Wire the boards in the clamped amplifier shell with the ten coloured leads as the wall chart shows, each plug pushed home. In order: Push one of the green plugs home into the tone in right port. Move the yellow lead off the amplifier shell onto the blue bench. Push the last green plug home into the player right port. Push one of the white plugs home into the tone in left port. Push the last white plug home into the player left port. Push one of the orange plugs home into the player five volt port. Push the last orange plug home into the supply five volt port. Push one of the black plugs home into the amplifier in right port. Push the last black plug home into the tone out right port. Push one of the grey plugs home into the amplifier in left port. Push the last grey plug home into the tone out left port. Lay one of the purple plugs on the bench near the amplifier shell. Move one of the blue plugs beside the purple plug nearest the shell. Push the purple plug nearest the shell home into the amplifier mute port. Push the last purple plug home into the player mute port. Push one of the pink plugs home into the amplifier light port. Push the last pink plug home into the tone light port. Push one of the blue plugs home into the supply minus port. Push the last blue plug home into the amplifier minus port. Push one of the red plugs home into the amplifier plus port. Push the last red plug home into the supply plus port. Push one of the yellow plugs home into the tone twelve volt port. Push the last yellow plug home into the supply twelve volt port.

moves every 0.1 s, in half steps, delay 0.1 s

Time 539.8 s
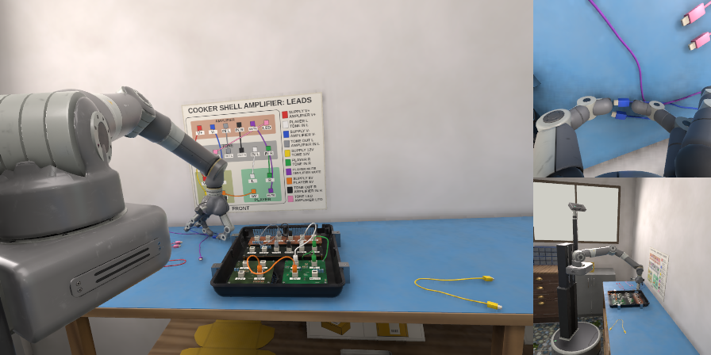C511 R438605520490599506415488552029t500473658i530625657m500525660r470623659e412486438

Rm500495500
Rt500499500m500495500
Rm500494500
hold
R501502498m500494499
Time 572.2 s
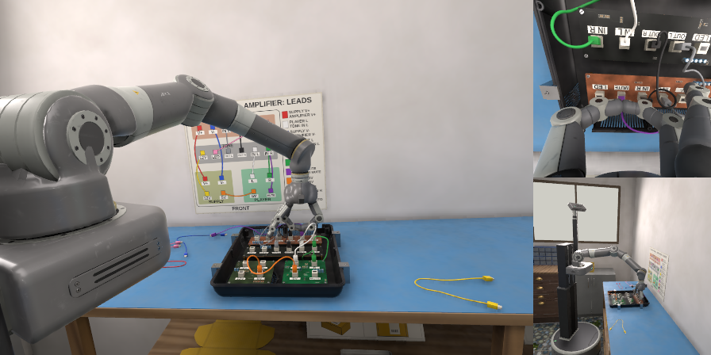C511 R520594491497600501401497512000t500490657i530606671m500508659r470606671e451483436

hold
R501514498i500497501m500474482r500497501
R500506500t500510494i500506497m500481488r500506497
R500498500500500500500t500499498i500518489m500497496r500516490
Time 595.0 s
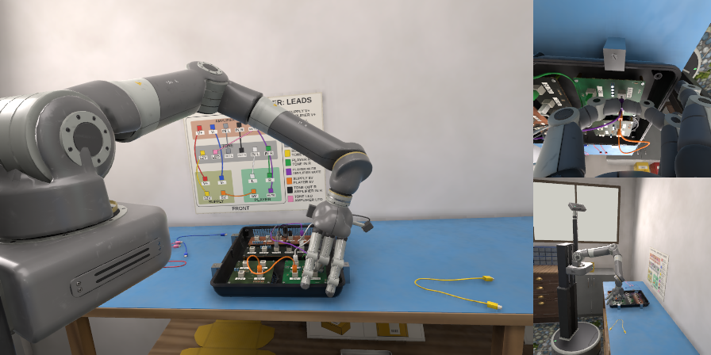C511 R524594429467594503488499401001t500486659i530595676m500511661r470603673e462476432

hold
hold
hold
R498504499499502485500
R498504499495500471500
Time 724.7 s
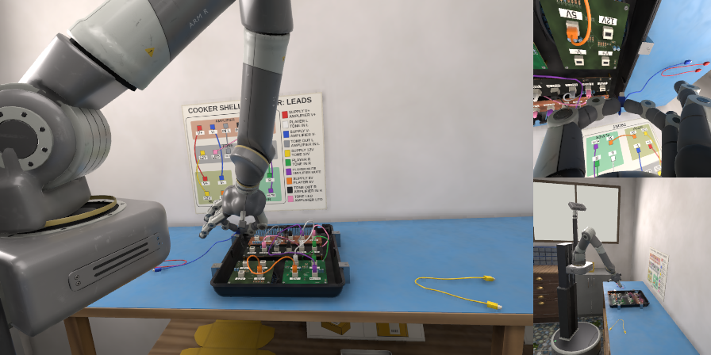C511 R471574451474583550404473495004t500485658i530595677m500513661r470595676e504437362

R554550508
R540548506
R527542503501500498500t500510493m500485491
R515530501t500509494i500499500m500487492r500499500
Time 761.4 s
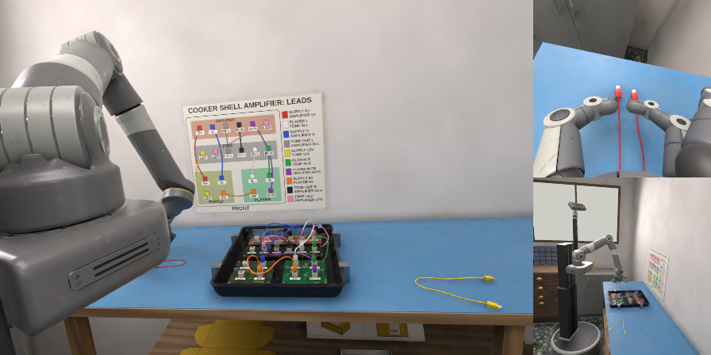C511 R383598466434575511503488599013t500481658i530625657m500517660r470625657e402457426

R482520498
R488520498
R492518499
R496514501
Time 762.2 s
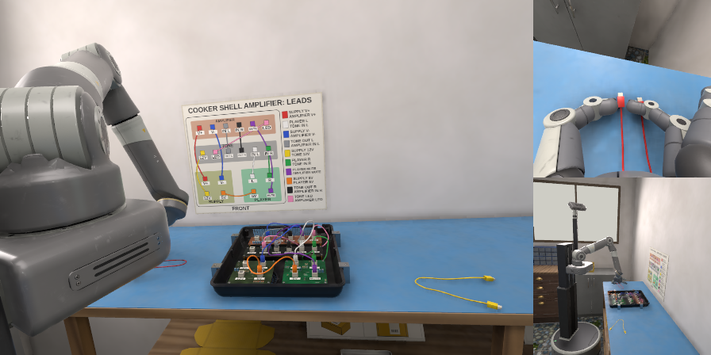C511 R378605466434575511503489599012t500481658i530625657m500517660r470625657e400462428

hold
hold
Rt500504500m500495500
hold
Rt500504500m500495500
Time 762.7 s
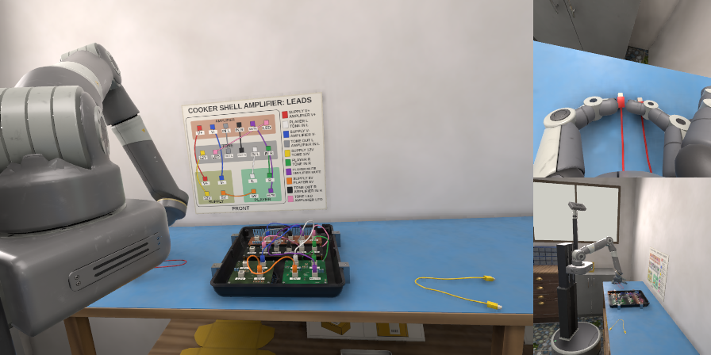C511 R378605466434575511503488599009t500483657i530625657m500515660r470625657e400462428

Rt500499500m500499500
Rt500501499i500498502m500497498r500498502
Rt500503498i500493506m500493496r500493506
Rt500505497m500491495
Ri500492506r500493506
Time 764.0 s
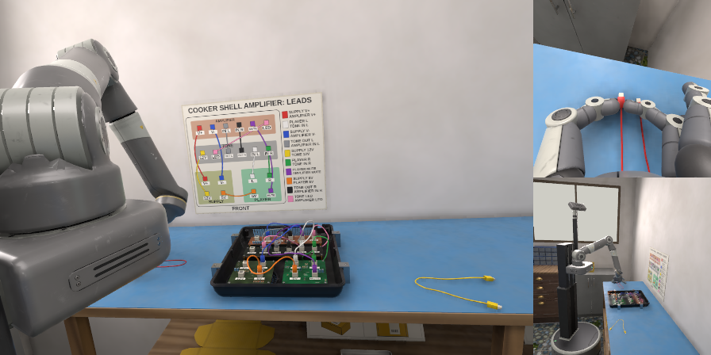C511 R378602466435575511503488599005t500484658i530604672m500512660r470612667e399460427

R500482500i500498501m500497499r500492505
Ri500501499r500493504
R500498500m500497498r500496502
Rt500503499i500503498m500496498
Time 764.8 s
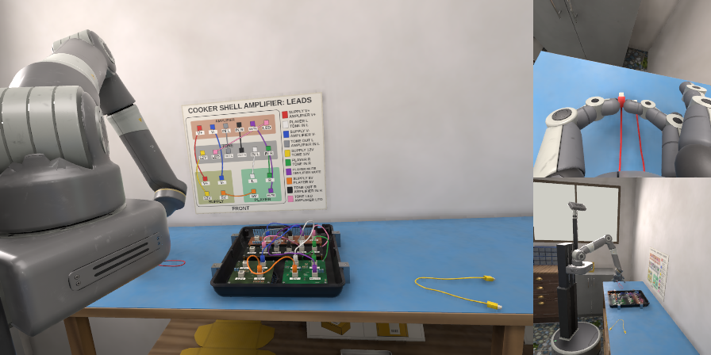C511 R378597466434575510503488599005t500484658i530601673m500512660r470601673e399456425

R499446508512484489500i500495503r500495502
R500426513519476483500
R501408515524468479500t500506497i500497501m500491495r500497501e466428433
R500394517529462476500t500507496m500489494e466426422
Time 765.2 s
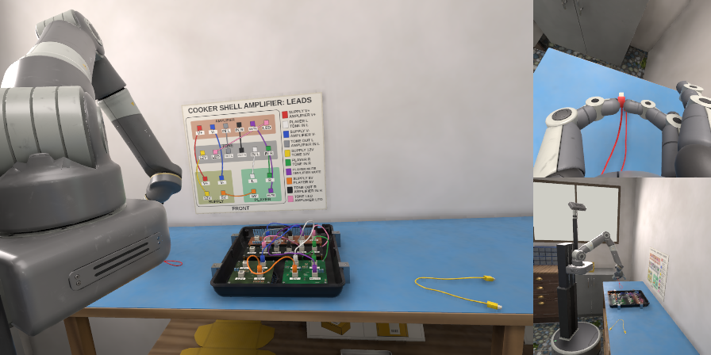C511 R378586468439579510489479597005t500484658i530597675m500512660r470596675e396446418

R500388517532458475500t500508496i500499500m500487493e474426417
R500388517533458473500t500509495m500485492e482430413
R499388515535456474500t500510494m500484491e489434411
R498386512537454473500t500511494m500483490
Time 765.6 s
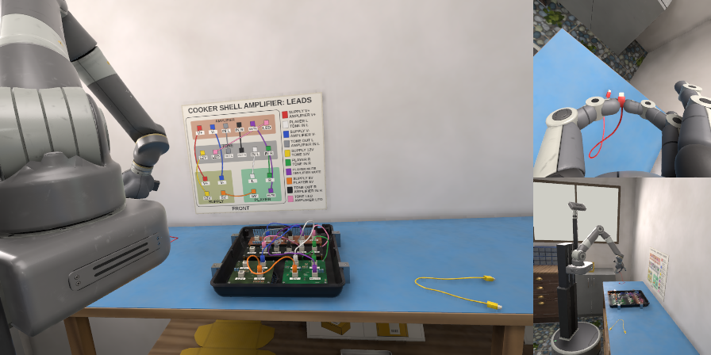C511 R379565471449585513460464584005t500484658i530595676m500512660r470595676e390429399

R499386508538452471500
R500386506536452470500
R502388505535454472500
R503392503535456472500
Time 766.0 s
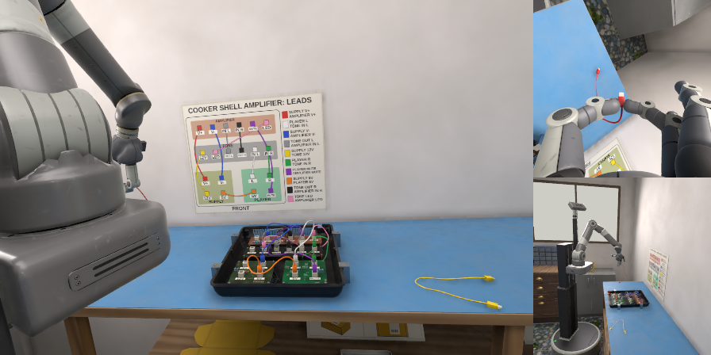C511 R379537474463590524423456547004t500485658i530595676m500512661r470595676e392416379

R506400500535458474500
R508410501531464479500
R510428501523470483500e568472456
R512448502518478485500e568478471
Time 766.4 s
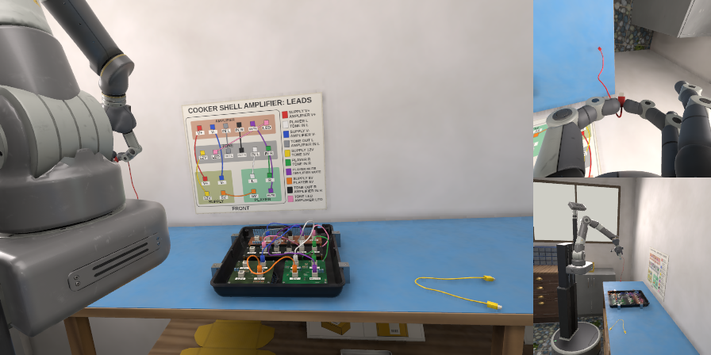C511 R380514474470588536407464509004t500485658i530595676m500512661r470595676e403406363

R515466505514484490500
R514484503511488493500
R514500503508492494500
R514516503508490494500t500509494i500499501m500487492r500499501
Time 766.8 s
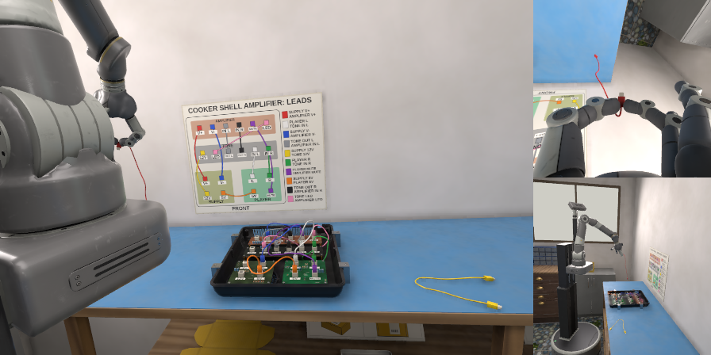C511 R383506475472586542404472492004t500485658i530595676m500512661r470595676e414403358

R514534503509488493500t500505496i500498501m500492495r500498501
R514552503512488491500i500499501r500499501
R516570503511488493500m500492496
R526582505508490494500t500506496m500491495
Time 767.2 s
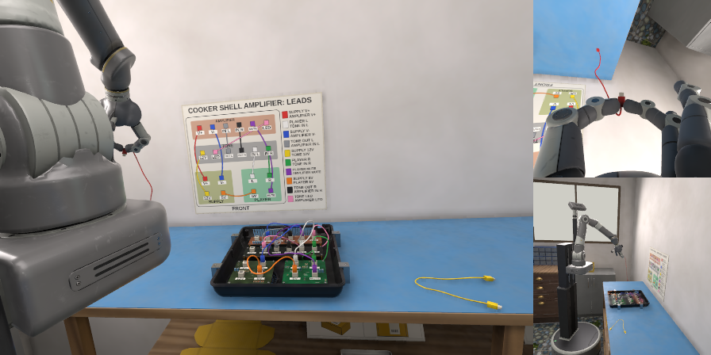C511 R386513476472584546404479482004t500484658i530594677m500512661r470594676e413404360

R542586508506494496500t500507496m500489494
R559584512t500508495m500487492
R576576518t500509494m500486491
R591568524t500510493m500484490
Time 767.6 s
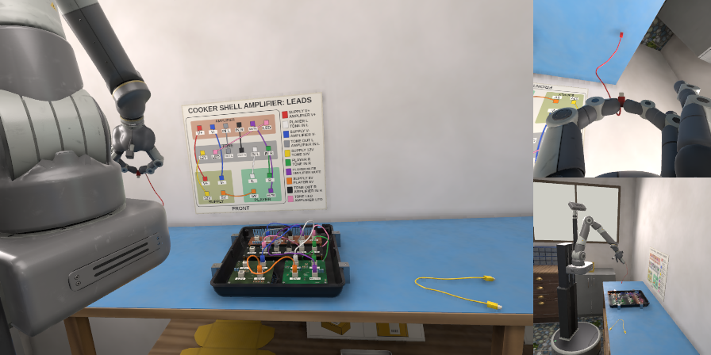C511 R395532478473584548404483476004t500484658i530594677m500512661r470594677e409407372

R601562525t500511494m500483490e502536579
R607556527e508540581
R608554530t500510494m500485491e518544583
R609554528e526548583
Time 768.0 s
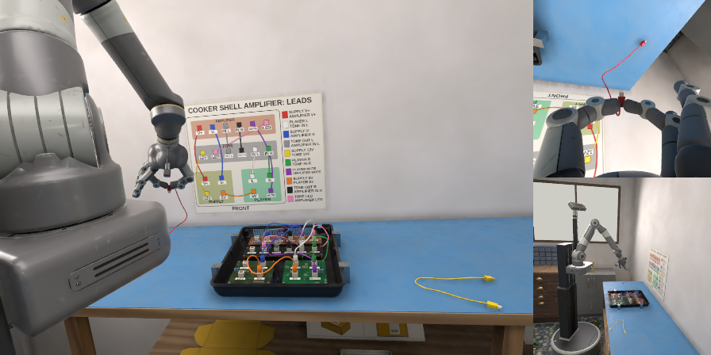C511 R417546484473583548405483476004t500485658i530594677m500512661r470594677e410415390

R607556527t500508495m500487492e535552580
R607558527m500486492e542558578
R605560526m500488493e548562574
R603562526m500486492e554566570
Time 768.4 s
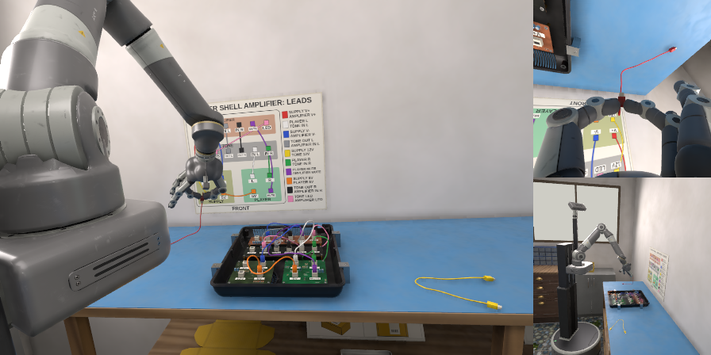C511 R441559490473583548405482476004t500485658i530594677m500512661r470594677e417427408

R601564525t500510494m500485491e558568563
R595562525t500511493m500483489e561570555
R589560523e560568547
R580558520e556566539
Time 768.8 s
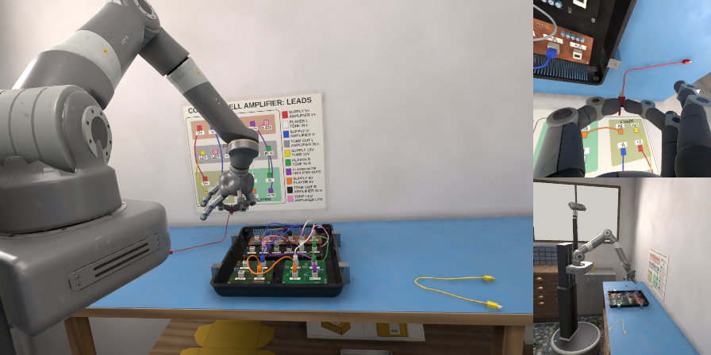C511 R463573496472583548405482476004t500485658i530594677m500512661r470594677e430442423

R564554516e548562532
R547550512
R531542509
R520534505
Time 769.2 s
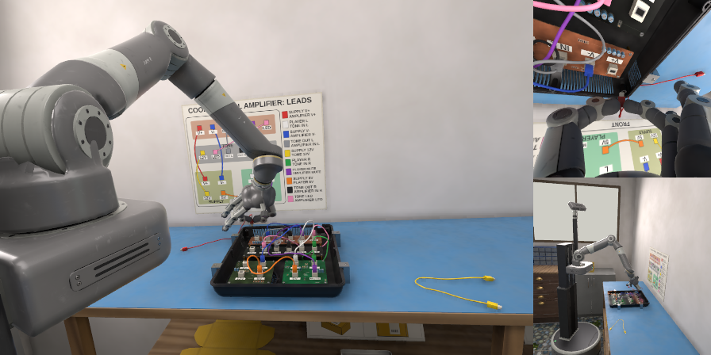C511 R478586500472583548405482476004t500485658i530594677m500512661r470594677e441456430

R508524501t500510493m500484490
R502514501t500507496i500499500m500489494r500499500
R498508499t500505497m500492496
Rm500491495
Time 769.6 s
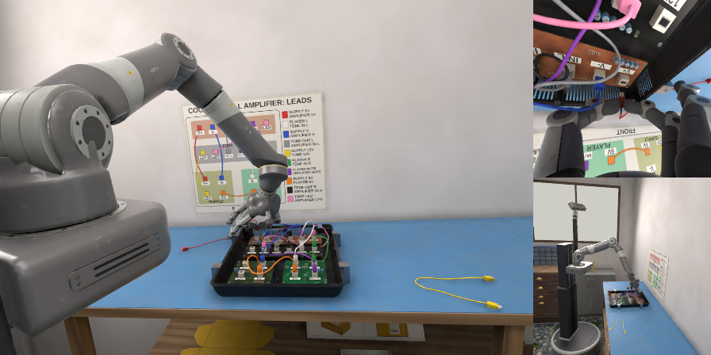C511 R481592501473583548404482476004t500485658i530594677m500512661r470594677e444461432

Ri500501499r500501500
hold
hold
R500500500
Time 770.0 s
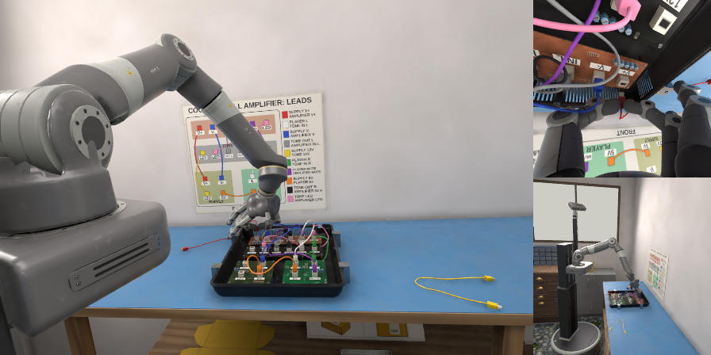C511 R481592501473583548404483476004t500485658i530594676m500512661r470594677e444461432

hold
R500506500
R501514503
R501516503
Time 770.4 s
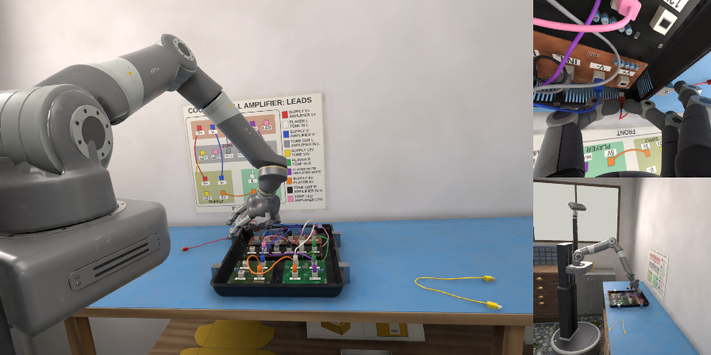C511 R481593501473583548404483476004t500485658i530594676m500512661r470594677e444461432

R501514498
R500506494494502494500t500506497m500490495r500500499
R499498491488504487500m500491495
R496492492485504482500m500490495
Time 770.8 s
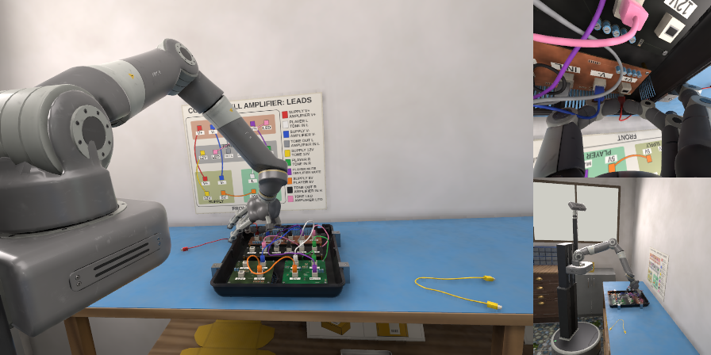C511 R481596500473584548404483476004t500485658i530594676m500512661r470594677e443463433

R499494491483502481500t500507496m500488493r500501500
R498496493483502481500t500508495m500487492
R498496493486502480500t500506497i500499501m500491495r500500501
R497496490486502480500t500507496m500489494r500499500
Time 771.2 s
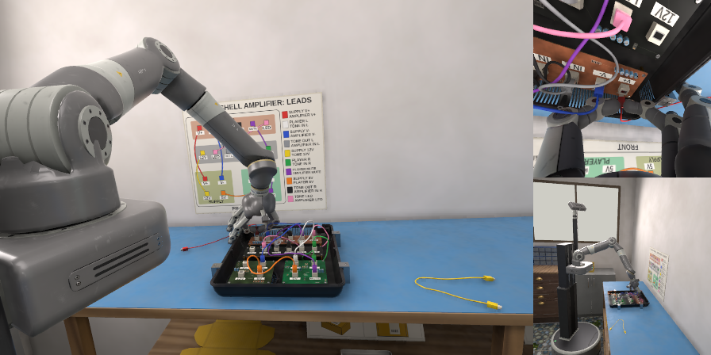C511 R481594498487592537402494480004t500484658i530594676m500512661r470595676e431462433

R497496490485502482500t500508496i500500501m500487493
R499498496489502488500t500507496m500489494
R501500498496500494500t500508496m500487493
Rt500507496i500499500m500489494
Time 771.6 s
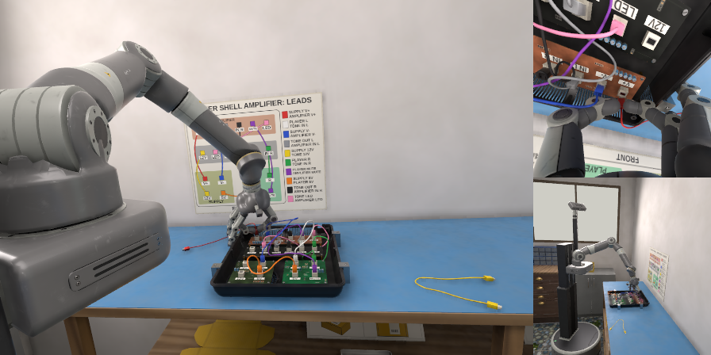C511 R480594497498596529402504481004t500484659i530595676m500512661r470594676e421463433

Rt500508495i500499500m500487492
Rt500509494m500486491
Rt500510494m500484490
Rt500512493m500482489r500501500
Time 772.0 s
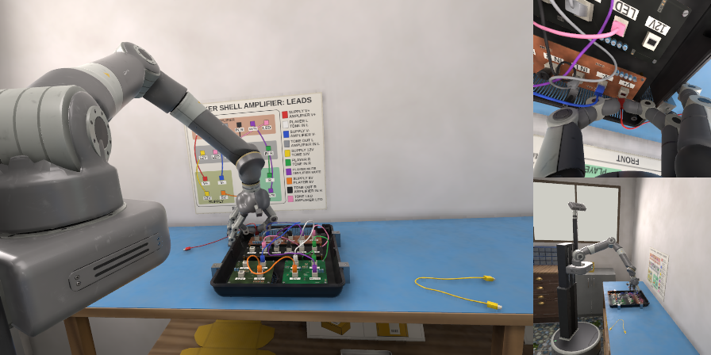C511 R480594497500596528402505481004t500484659i530595676m500512661r470594676e421463433

hold
hold
hold
hold
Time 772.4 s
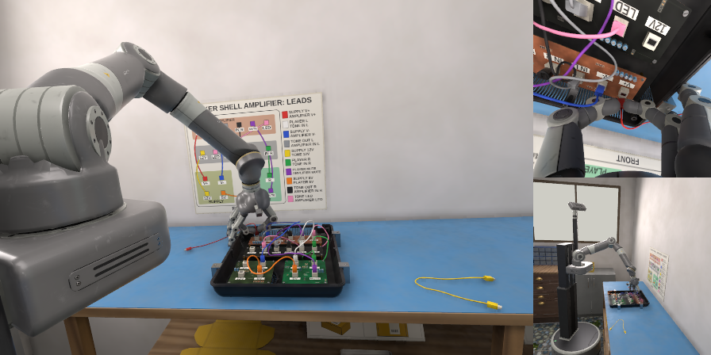C511 R480594497500596528402505481004t500485659i530595676m500512661r470595676e420463433

hold
hold
hold
R500494500504500501500
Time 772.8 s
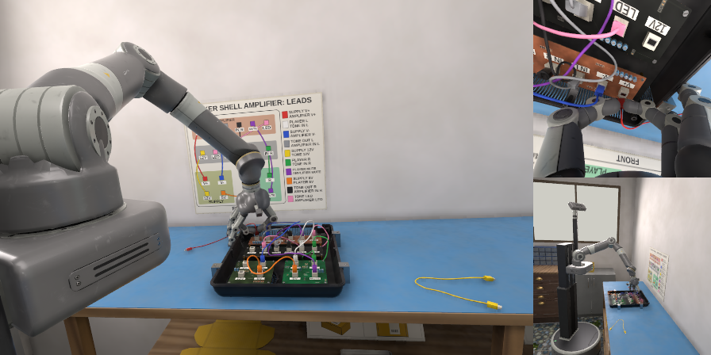C511 R480594497500596528402505481004t500485659i530595676m500512661r470595676e420463433

R501488503508502501500
R501482503505512504500t500511494m500483490r500499500
R499480497500522506500t500508496i500498501m500488494r500498501
R499486496500524506500t500506496m500490494e487492495
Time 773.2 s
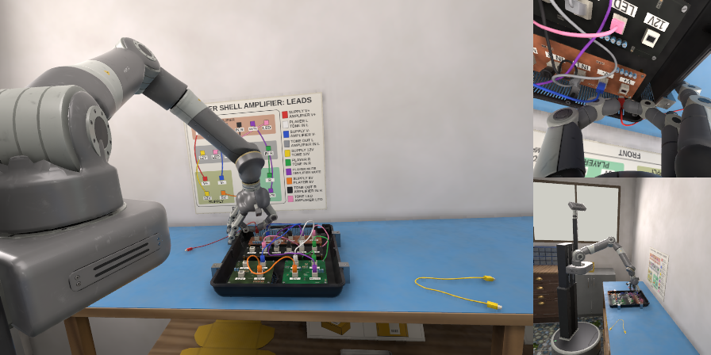C511 R481592497499595531401504485004t500485659i530595676m500512661r470595676e421460432

R498496493500526506500t500507495i500499500m500488493r500500501
R496502488500526506500t500509495m500486492r500501500
R497502484501524504500t500510494i500501499m500485491
R500502489499514502500t500511494m500483490
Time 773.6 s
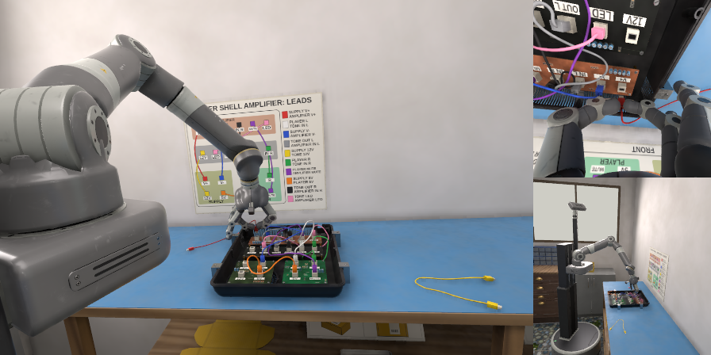C511 R480590495501595531400499505004t500485659i530593677m500512661r470594677e419459431

R499502496499504502500t500508495i500500501m500488493r500499500
Rt500506496m500490494
R500500500i500499500
Rr500501499
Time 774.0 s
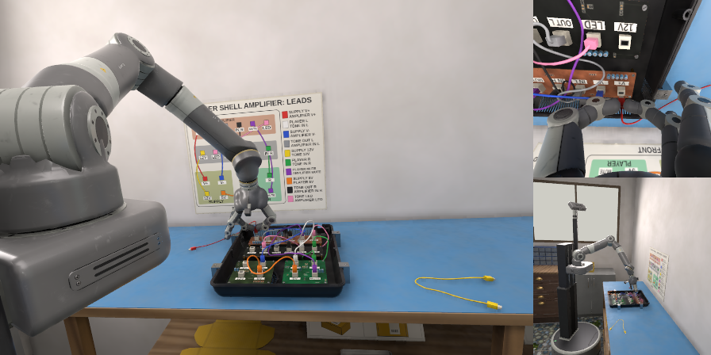C511 R480591494501595531401498512004t500485659i530595676m500512661r470594677e419458431

Ri500501499
hold
R502504501
R501510503
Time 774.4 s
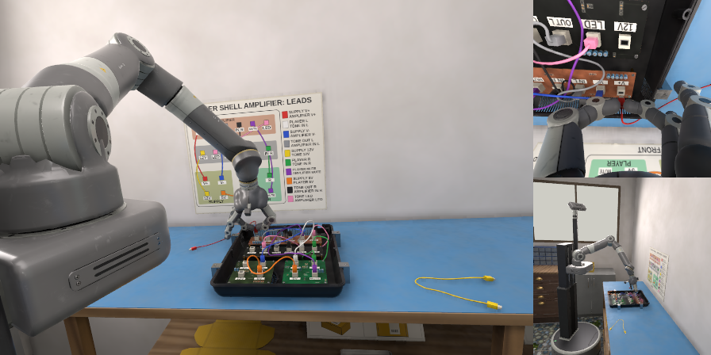C511 R480590494501595531401498512004t500485659i530594676m500512661r470594676e419458431

R499512502
R500508500
R500506500
R500506500
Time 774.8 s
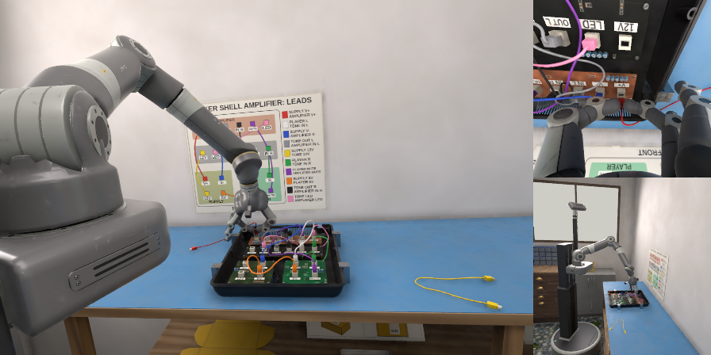C511 R480592494501595531401498512004t500485659i530595676m500512661r470594676e419460432

R499506502
R499506502t500508495m500488493
Rt500509495m500486492
Rt500510494m500485491
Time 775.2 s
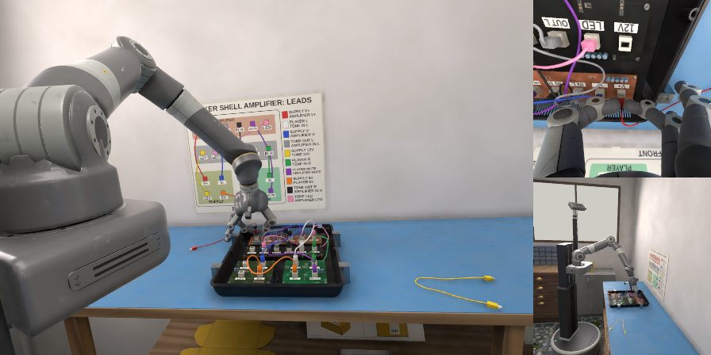C511 R480593494502595531401498512004t500485659i530595676m500512661r470594676e419460432

Rt500511494m500483490
Rt500512493m500482489
Rm500481488
hold
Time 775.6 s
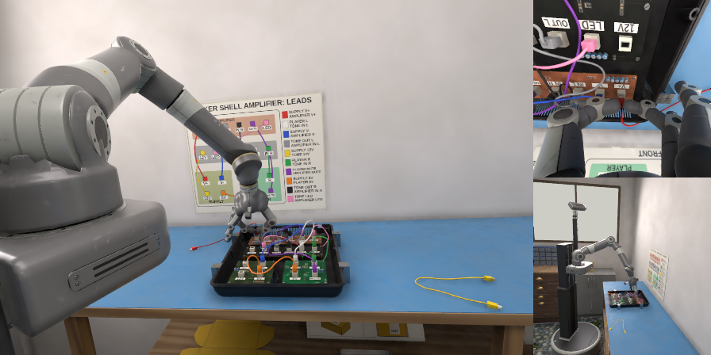C511 R480593494502595531401498512004t500485659i530595676m500512661r470594676e419460432

R499504502497500501500
R499504502487500502500
R499506504474500501500
R499506504468500501500
